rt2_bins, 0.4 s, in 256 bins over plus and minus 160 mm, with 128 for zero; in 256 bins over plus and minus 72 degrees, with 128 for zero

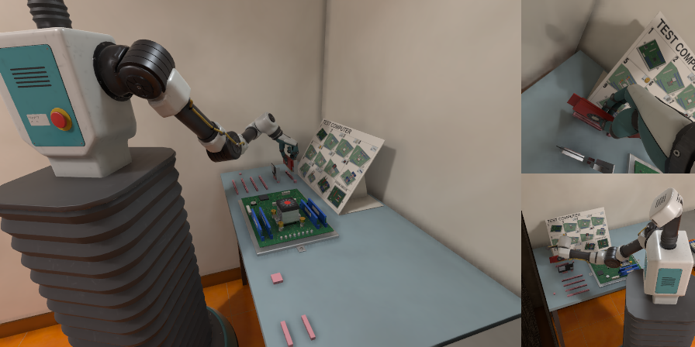R 571 -461 97, 1 -3 -100, 41 -91 3, 9, tips 15 35 124, 24 59 125, 7 59 125, -10 42 57, -22 42 51. Base. Camera -521 -533 510, 90 18 -41, 17 -98 -6

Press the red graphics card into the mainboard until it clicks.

0 128 128 133 128 128 128 255 128 128 128 128 128 128 128 128 128 128 128 128 128 128 128 128 128 128
